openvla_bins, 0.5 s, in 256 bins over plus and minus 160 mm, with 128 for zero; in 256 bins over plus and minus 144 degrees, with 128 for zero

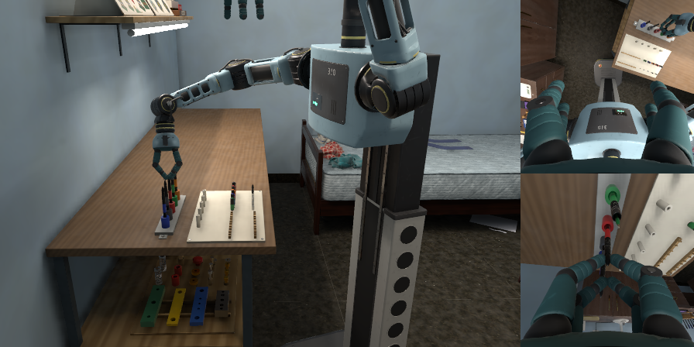R -292 6 1344, 6 100 0, 98 -6 17, 3, tips 18 -9 131, 19 11 131, -19 6 130, -19 -6 130. L -39 -356 942, 0 94 35, -32 -33 89, 112, tips 19 66 131, 19 -66 131, -19 -66 131, -19 66 131. Base. Camera 614, 0 -94 -35

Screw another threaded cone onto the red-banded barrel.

118 125 136 128 178 147 0 128 128 128 128 128 128 128 128 128 128 128 128 128 128 128 128 128 128 255 128 128 128 128 128 128 128 128 128 128 128 128 128 128 128
